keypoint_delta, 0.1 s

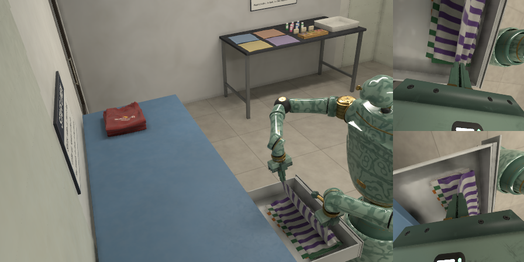R 332 1139 1365, 16 98 -7, 94 -13 32, 2. L 449 1141 1053, 4 95 32, 94 -14 31, 2. Base. Camera 1986, -5 51 86, 100 9 0

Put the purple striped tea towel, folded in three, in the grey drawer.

R478523490508499507499499504 L478522494501499498509499501
